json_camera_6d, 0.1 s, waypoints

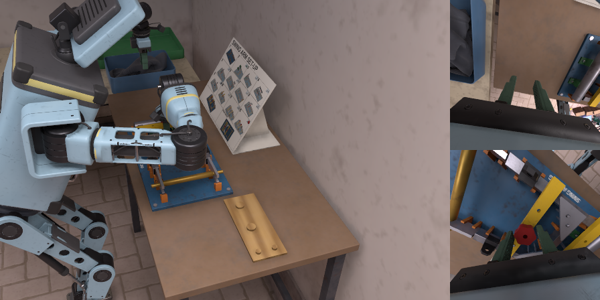R -171 -39 1612, -2 80 60, -91 -26 33, 47. L -325 -347 1892, -2 80 60, 33 57 -75, 36. Base. Camera 1036, 2 -80 -60
{"right": {"position": [-0.171, -0.039, 1.612], "rotation": [-0.420, 0.542, -0.728, -0.907, -0.265, 0.327], "gripper": 0.047}, "left": {"position": [-0.325, -0.347, 1.892], "rotation": [0.944, -0.178, 0.276, 0.328, 0.570, -0.754], "gripper": 0.036}, "base": [0.000, 0.000, 0.000]}

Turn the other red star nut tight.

{"right": {"position": [-0.170, -0.038, 1.612], "rotation": [-0.238, 0.582, -0.778, -0.971, -0.157, 0.180], "gripper": 0.047}, "left": {"position": [-0.325, -0.347, 1.892], "rotation": [0.944, -0.177, 0.277, 0.328, 0.565, -0.757], "gripper": 0.036}, "base": [0.000, -0.001, 0.000]}
